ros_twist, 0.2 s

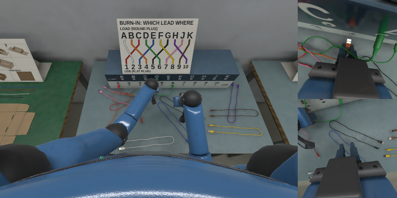R 440 -171 160, 37 0 -93, 1 -100 0, 21. L 598 -14 43, 41 0 -91, 0 -100 0, 13. Base. Head 0 62. Camera 95 0 863, 47 0 -88, 0 -100 0

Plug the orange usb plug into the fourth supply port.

right_twist: {linear: {x: 0.000, y: 0.000, z: 0.000}, angular: {x: 0.00, y: 0.00, z: 0.00}}
right_gripper: {position: 0.021}
left_twist: {linear: {x: 0.000, y: 0.000, z: 0.000}, angular: {x: 0.00, y: 0.00, z: 0.00}}
left_gripper: {position: 0.000}
cmd_vel: {linear: {x: 0.000, y: 0.000}, angular: {z: 0.00}}
head: {pan: 0.00, tilt: 0.00}
